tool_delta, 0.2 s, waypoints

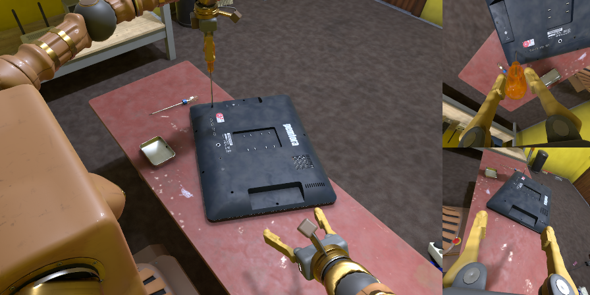R 140 627 355, -29 47 84, 92 -9 37, 100. L -45 576 921, 1 100 1, 15 1 -99, 31. Camera 846, -1 74 68, 100 1 0

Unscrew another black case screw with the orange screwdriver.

R500500500500500500500 L499500500500500574491
